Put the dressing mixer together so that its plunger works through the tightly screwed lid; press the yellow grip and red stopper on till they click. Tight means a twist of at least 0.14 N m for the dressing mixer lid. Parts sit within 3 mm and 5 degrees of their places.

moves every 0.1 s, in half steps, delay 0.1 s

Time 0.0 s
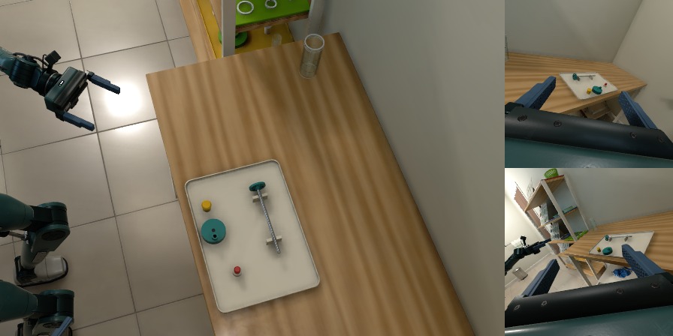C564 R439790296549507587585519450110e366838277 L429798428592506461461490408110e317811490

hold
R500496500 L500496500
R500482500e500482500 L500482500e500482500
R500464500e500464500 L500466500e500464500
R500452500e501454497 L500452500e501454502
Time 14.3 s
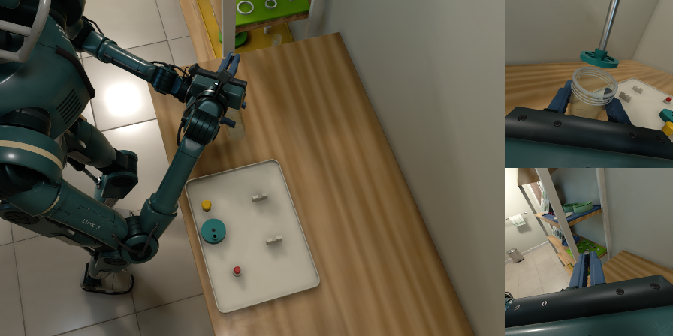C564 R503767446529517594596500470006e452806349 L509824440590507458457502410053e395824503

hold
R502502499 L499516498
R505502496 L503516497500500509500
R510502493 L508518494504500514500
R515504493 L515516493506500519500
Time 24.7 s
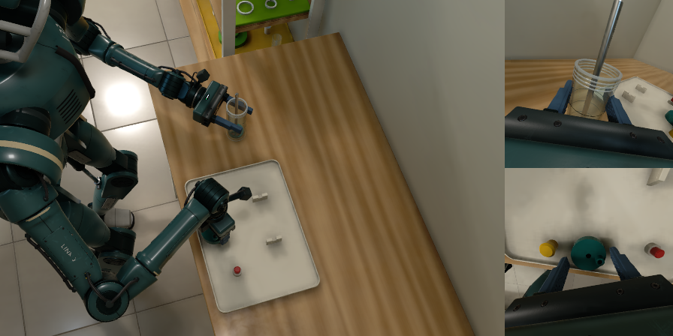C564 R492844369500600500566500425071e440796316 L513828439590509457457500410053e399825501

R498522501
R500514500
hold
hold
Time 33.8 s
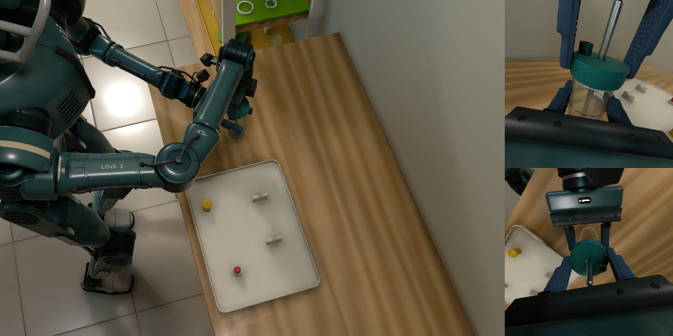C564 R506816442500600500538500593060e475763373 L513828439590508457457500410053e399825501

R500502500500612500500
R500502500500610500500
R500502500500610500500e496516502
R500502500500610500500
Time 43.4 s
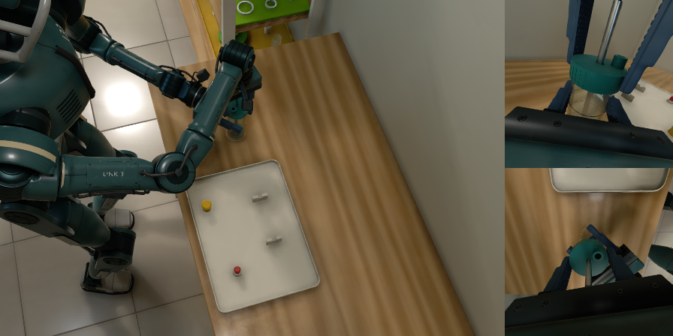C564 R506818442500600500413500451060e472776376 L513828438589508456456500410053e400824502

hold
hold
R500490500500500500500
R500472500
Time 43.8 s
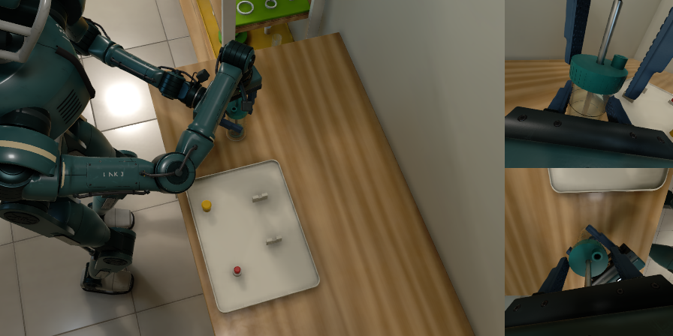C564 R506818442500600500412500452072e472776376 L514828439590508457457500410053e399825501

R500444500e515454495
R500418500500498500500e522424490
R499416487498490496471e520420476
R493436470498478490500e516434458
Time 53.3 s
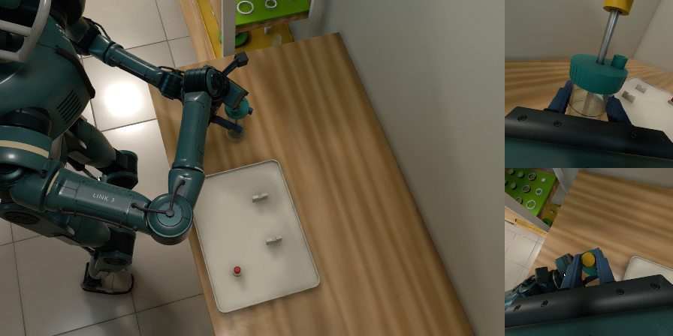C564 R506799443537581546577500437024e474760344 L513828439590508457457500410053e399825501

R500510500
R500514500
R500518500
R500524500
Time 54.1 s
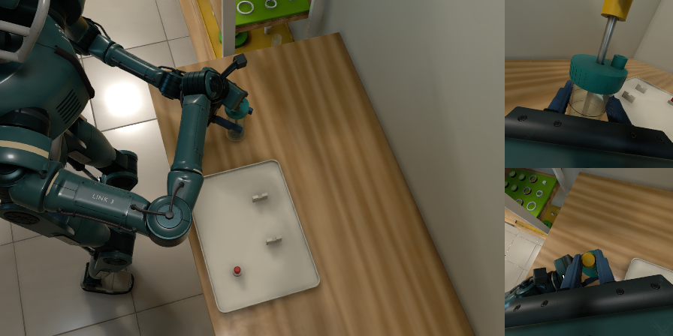C564 R507800443539579547577500437024e474761344 L513828439590508457457500410053e399825501

R500502500497500503500
hold
hold
hold
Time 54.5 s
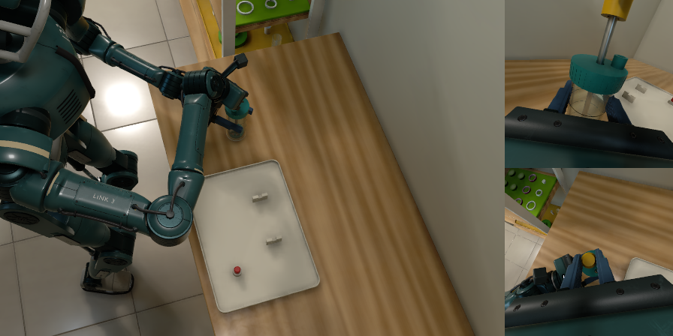C564 R507800443538580546577500437024e474761344 L514828439590508457457500410053e399825501

hold
R497488499497500503500
R497476499
R500474500
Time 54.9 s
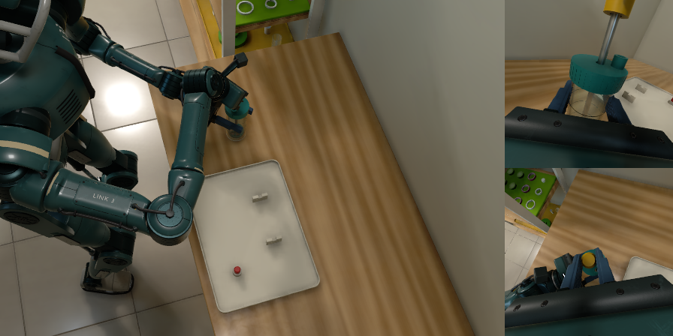C564 R506799443537581545577500437024e474760344 L514828439590508457457500410053e399825501

R500484500
R500492500
hold
hold
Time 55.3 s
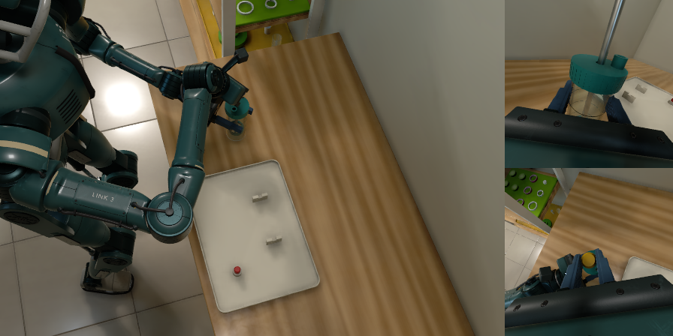C564 R506796443537581545577500437024e474758344 L514828439590508457457500410053e399825501

R500512500
R500524500
R500528500
R500520500
R500510500
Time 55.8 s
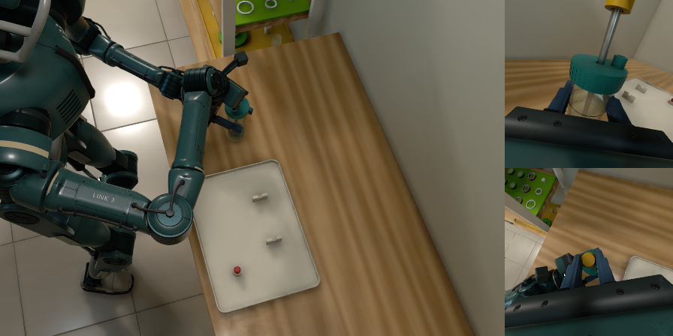C564 R506799443537581545577500437024e474760344 L514828439590508457457500410053e399825501

R500506500500500500516
hold
hold
L500502500
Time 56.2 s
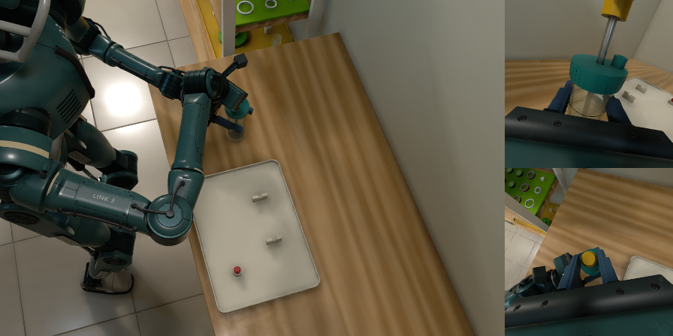C564 R506801443537581545577500437034e474761344 L514828439590508457457500410053e399825501

R500496500
R495484494
R487470482500500500496
R484464455500508500500
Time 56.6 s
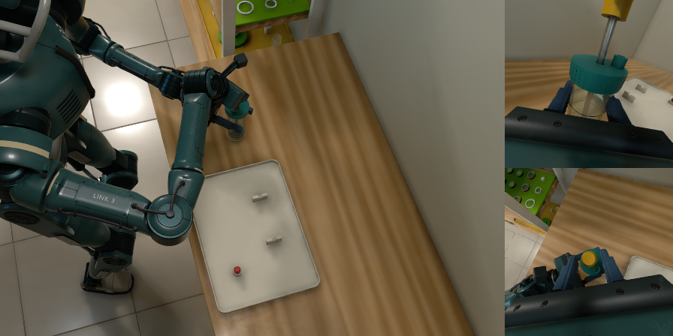C564 R506800442537581545577500437040e474761344 L514828439590508457457500410053e399825501

R484468430501518502500
R494490413499528503500
R505514404499534503500e471500436
R508530400499538503500e467508436
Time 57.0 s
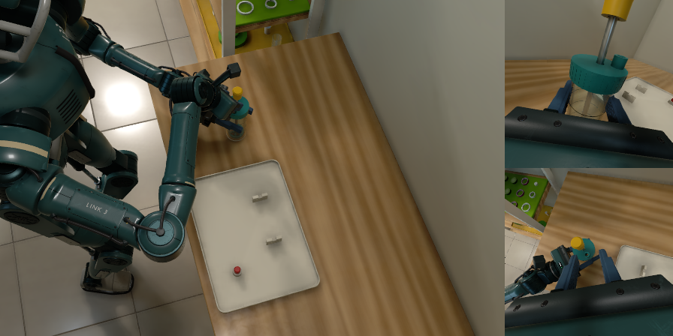C564 R503794429542581541569500428036e471758333 L514828439590508457457500410053e399825501

R507532398500540504500e463512438
R506532401500538504500e461512443
R507534398499538503500e458506440
R505538399499538503500
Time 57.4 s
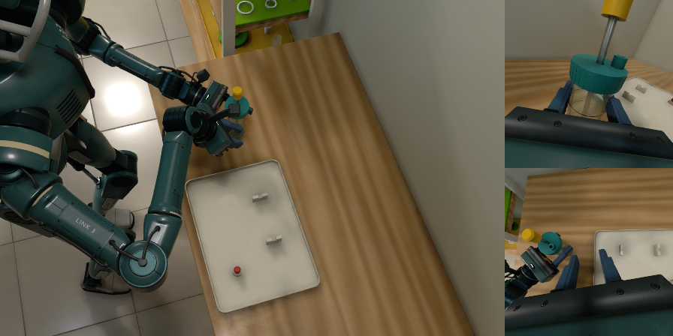C564 R504800408550582528546502411036e463760320 L514828439590508457457500410053e399825501

R507540398499538503500
R506542401497538503500
R503546400497538503500
R503550400499538503500
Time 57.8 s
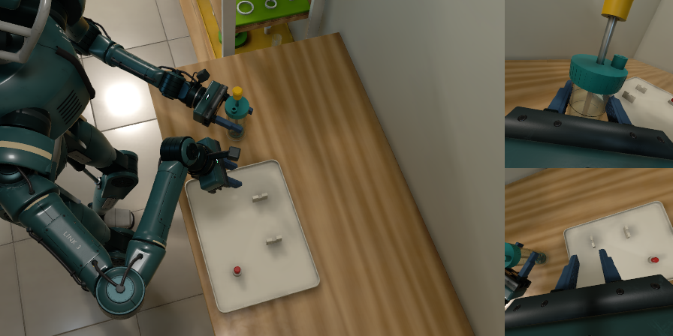C564 R506808386554584512520502402036e453762308 L514828439590508457457500410053e399825501

R505552399499538503500
R505554399499538503500e456506470
R503554400499538503500e459500472
R503552404499536503500
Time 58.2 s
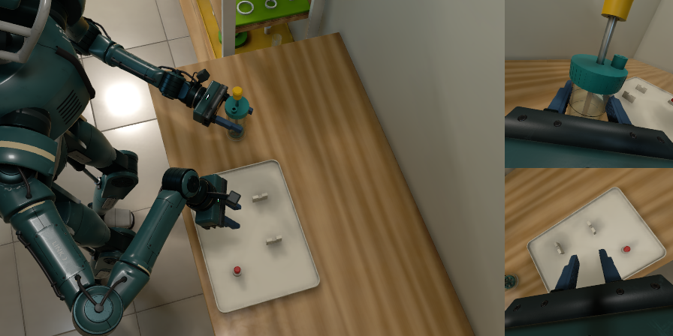C564 R506819365553585497492501400036e443765301 L514828439590508457457500410053e399825501

R502550411499534503500
R501536434499526503500
R499524454498516501500
R501512478500508500500
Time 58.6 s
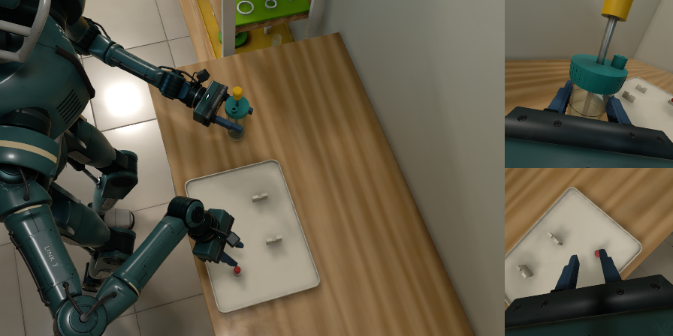C564 R507829346549586484468500405036e436766297 L514828439590508457457500410053e399825501

hold
hold
hold
hold
R503516501500500500492
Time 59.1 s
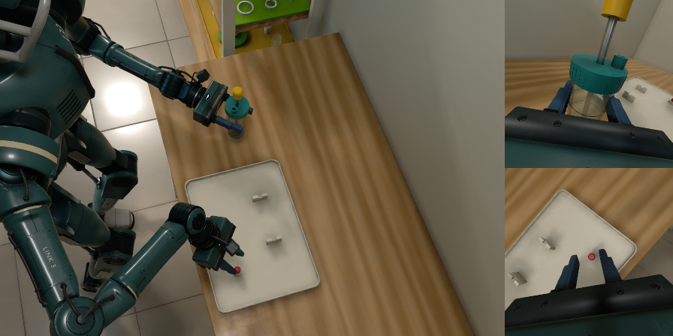C564 R507831344548586482465500406036e435766296 L514828439590508457457500410053e399825501

R503532501
R504542498
R505542498
R505536498
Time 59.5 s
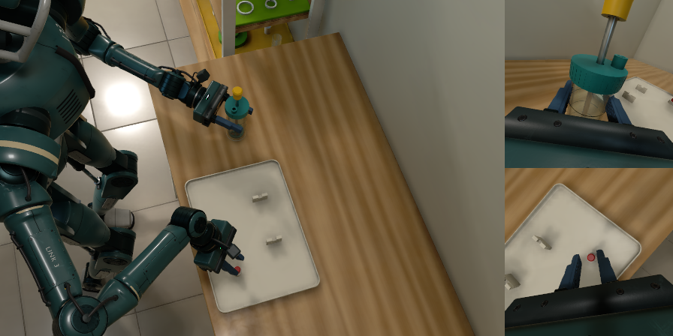C564 R507837343548586482465500406028e436768297 L514828439590508457457500410053e399825501

R504530498
R504526498
R504522498
R502512499
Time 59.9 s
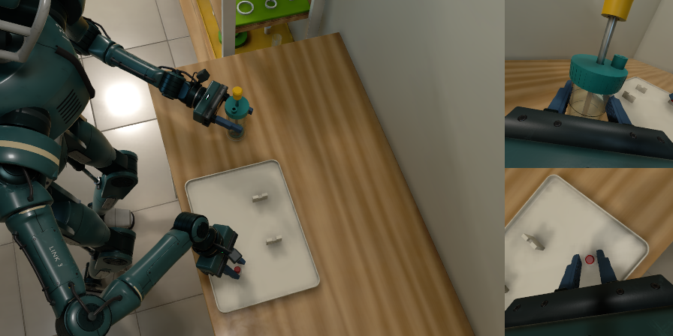C564 R508844343548586482465500406028e437771299 L514828439590508457457500410053e399825501

hold
R501500502
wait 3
R501500497
R503500497500500500472
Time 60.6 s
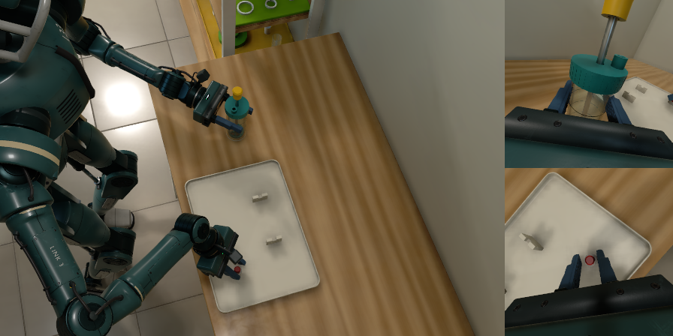C564 R508845343548586482465500406028e437772299 L514828439590508457457500410053e399825501

hold
hold
hold
hold
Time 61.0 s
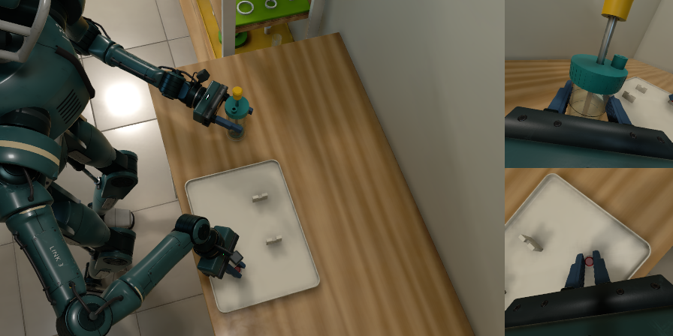C564 R509845343548586482465501406015e437772299 L514828439590508457457500410053e399825501

hold
R500498500
R500484500e504486498
R500468500
R499456503500498500500
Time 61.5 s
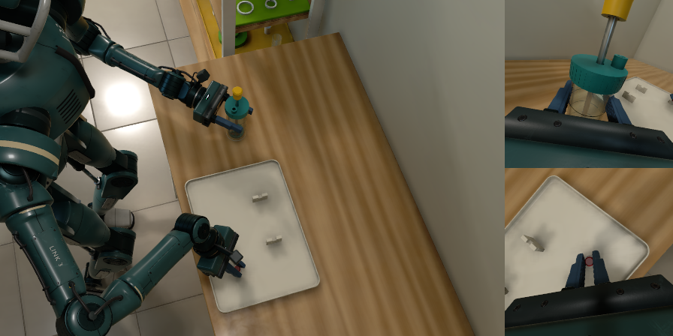C564 R509842343549586482465501406014e437771299 L514828439590508457457500410053e399825501

R499454507498496501500
R500456524500488500500
R502460543500480500500
R498464560500470500500
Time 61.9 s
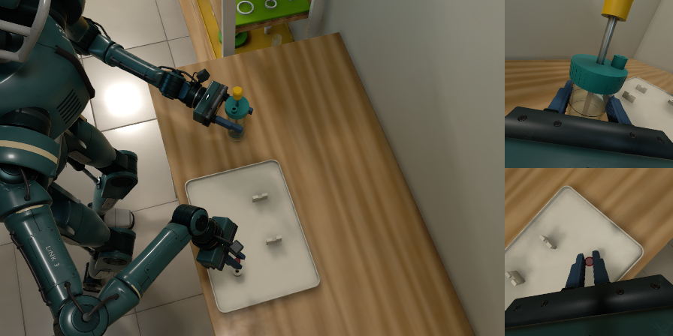C564 R509833346550586485471500404014e437767297 L514828439590508457457500410053e399825501

R498464573500464500500
R496466579500462500500
R498466578500462500500
R496464579500462500500e530486517
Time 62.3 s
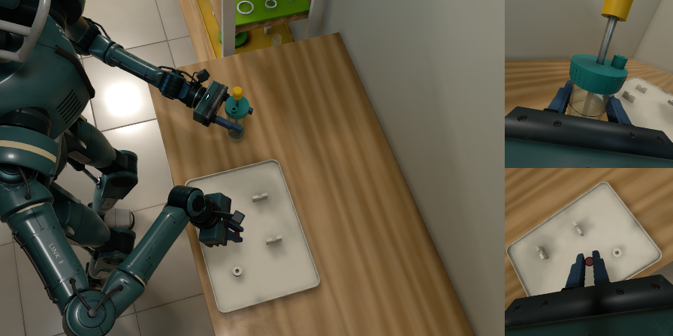C564 R508825361552586498496500400014e440766299 L514828439590508457457500410053e399825501

R495464577501462502500
R496464579500462500500
R496466579500462500500
R496468579500462500500
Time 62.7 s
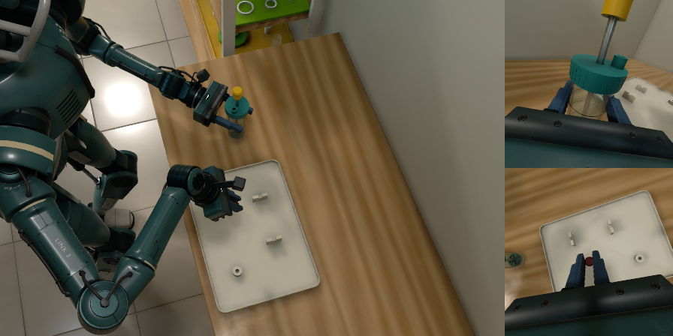C564 R507818378550586512524500403014e446764303 L514828439590508457457500410053e399825501

R495470577500462500500
R493472578500462500500
R492474576500462500500
R494476575500462500500e535484535
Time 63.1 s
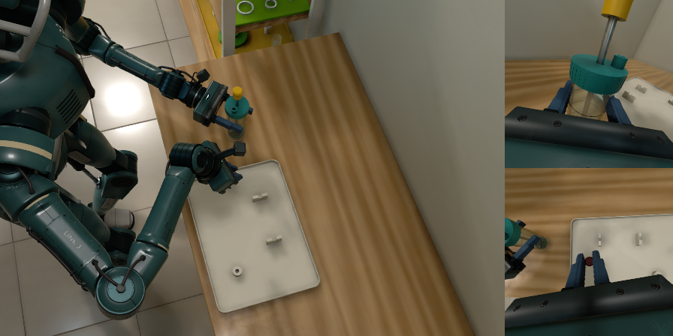C564 R505811394545586526550500414014e454763309 L514828439590508457457500410053e399825501

R494478575501462502500
R492482576501462502500
R492486576500462500500
R491490577500462500500
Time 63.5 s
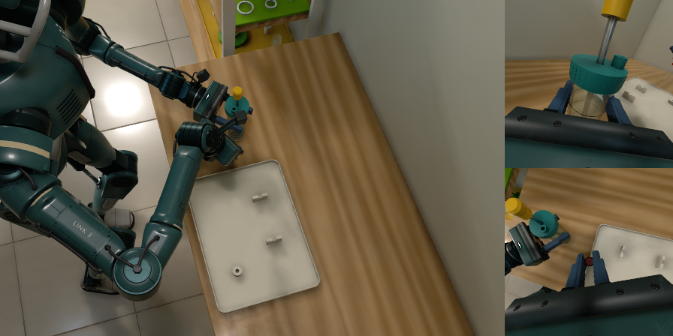C564 R504807411535586537572500431014e461760317 L514828439590508457457500410053e399825501

R491492577500462500500
R493494571500464500500
R493494567500466500500
R494494551502474499500
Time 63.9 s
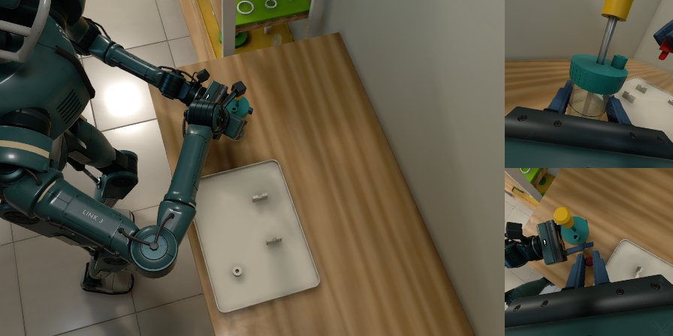C564 R502805426524586545588500453014e468760328 L514828439590508457457500410053e399825501

R497496532502484499500
R498500514
R500500504500498500500
hold
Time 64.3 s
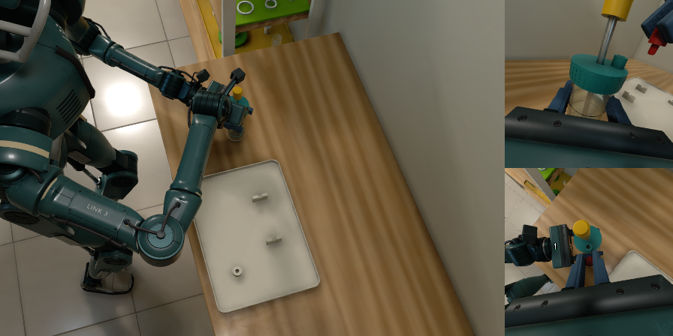C564 R501805432519585548593500463014e471760334 L514828439590508457457500410053e399825501

hold
R507502515
R512504527
R515508533
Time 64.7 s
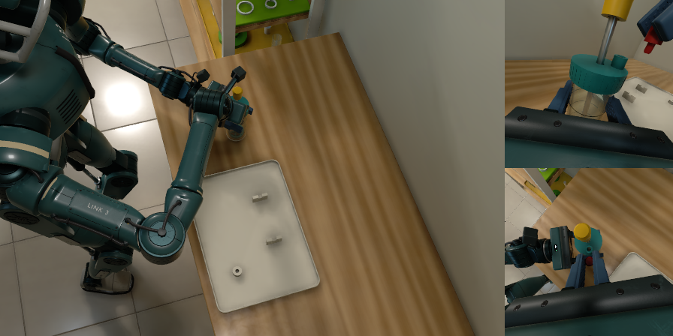C564 R502805434519585548593500463014e471760335 L514828439590508457457500410053e399825501

R511508526
R507504515
hold
R501500502
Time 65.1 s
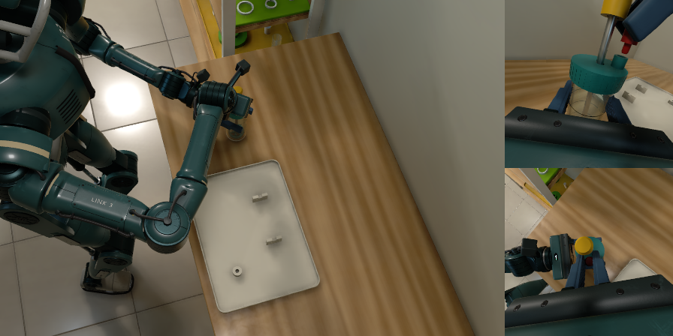C564 R504806439519586548593500463014e473761340 L514828439590508457457500410053e399825501

hold
hold
R501502502
R501504502
R501508502
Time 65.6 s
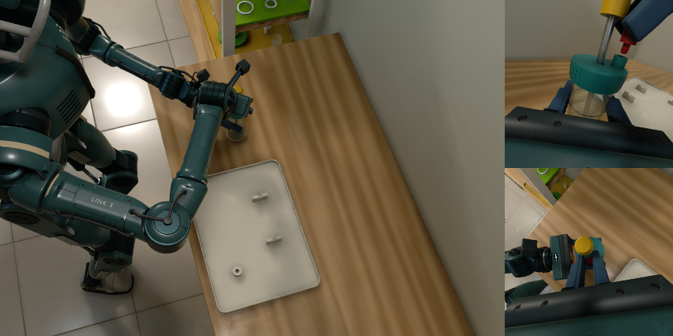C564 R504806439519586548593500463014e473761341 L514828439590508457457500410053e399825501

R501510502
R500510500
R500510500
R500512500
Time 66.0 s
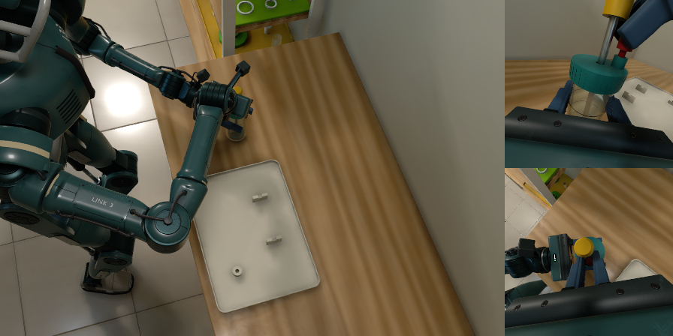C564 R504808439519586548593500463014e473762341 L514828439590508457457500410053e399825501

R500512500
R500510500
R500514500
R500518500
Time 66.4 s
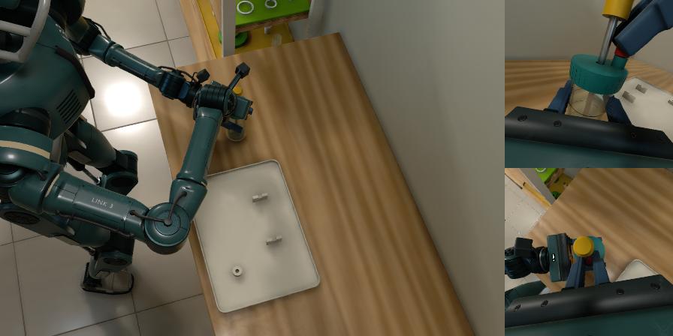C564 R504809439520585548593500463014e473763341 L514828439590508457457500410053e399825501

R500522500
R500526500
R500530500
R500534500
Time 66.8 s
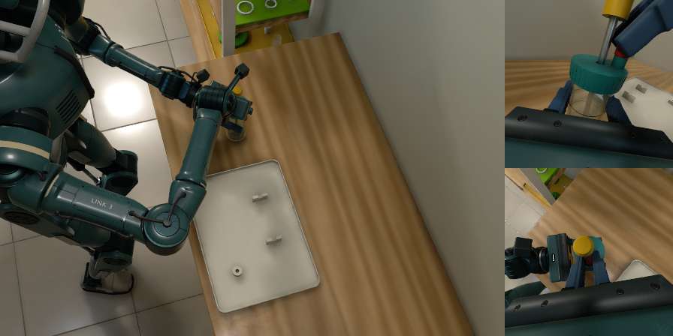C564 R504809439520585549593499463014e472763340 L514828439590508457457500410053e399825501

R501534502
R503502501498500501500 L503502501
hold
R501502502
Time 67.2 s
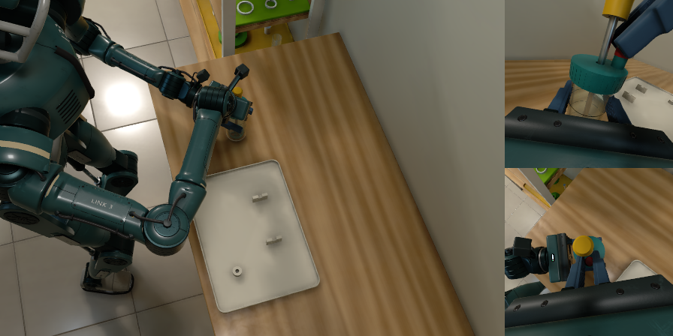C564 R505809439520585549593499463014e472764340 L514828439590508457457500410053e399825501

R500502500498500501500
hold
hold
R498502501499500503500
hold
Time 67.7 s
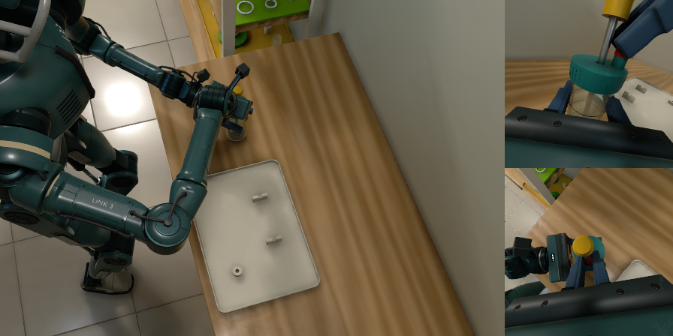C564 R505809439520585549593500463014e473763341 L514828439590508457457500410053e399825501

R498502501498500501500
hold
hold
R500498500
